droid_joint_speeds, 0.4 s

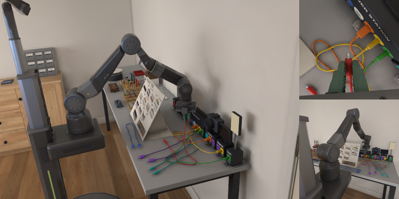R joints 13 56 67 10 53 -71, 655 -164 906, 10 13 -99, 80 -60 0, 11. Torso joints 513. Base. Camera 25 -1458 1619, 28 89 -37, 94 -33 -7

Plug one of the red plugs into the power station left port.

[-0.35, 0.07, 0.08, -0.19, -0.36, 1.70, 1.00, 0.000, 0.000, 0.000, 0.000]
